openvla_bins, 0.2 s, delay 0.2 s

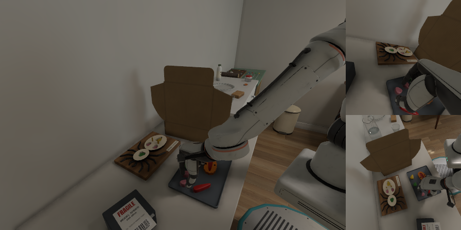R 49 237 608, -12 90 42, -28 -43 86, 22, tips 21 36 177, 21 97 178, 9 62 106, -14 57 94, -30 56 84. Camera 549, -3 -89 -46

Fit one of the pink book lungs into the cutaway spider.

127 134 131 129 129 126 41 128 128 128 128 128 128 128 128 128 128 128 128 128 128 128
